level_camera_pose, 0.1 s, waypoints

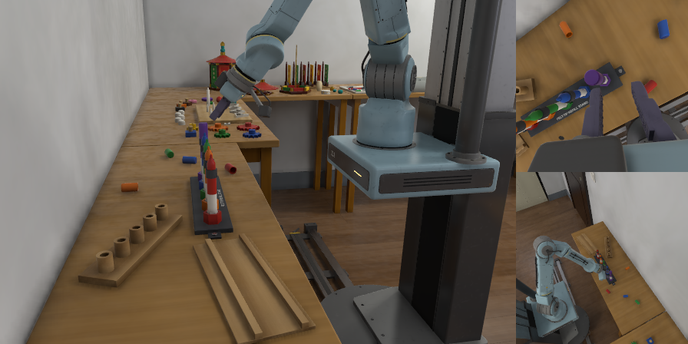R -100 189 1038, -60 80 10, 18 1 98, 33. Base. Camera 361, 0 30 95, 100 0 0
R475547509440580510518501598033 B500500500

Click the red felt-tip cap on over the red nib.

R476547520470594513542501591033
